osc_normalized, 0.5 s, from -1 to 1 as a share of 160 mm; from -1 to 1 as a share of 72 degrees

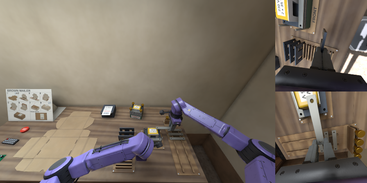R 512 -322 978, -1 0 -100, 99 -17 -1, 19. L 388 -71 978, 29 -4 -96, -94 16 -29, 6. Base. Camera 138 -15 1565, 82 -13 -56, -16 -99 0

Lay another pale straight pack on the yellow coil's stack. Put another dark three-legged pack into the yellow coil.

[0.157, 0.273, -0.008, 0.000, 0.000, 0.000, 1.00, -0.030, -0.335, -0.099, -0.076, -0.429, -0.001, 1.00, 0.000, 0.000, 0.000]
